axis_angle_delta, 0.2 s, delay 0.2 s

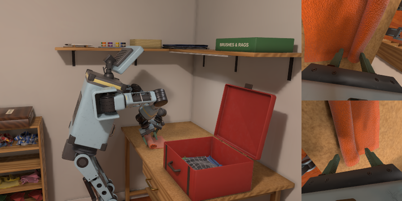R 393 30 52, 37 -1 -93, 93 -1 37, 78. L 442 209 36, -44 0 -90, -90 0 44, 50. Base. Camera -142 -1782 767, 27 94 -21, 96 -28 2

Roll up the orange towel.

right position: -0.5 0.0 -0.6; rotation: -0.03 -1.00 0.00 12.3
left position: 0.0 0.0 0.0
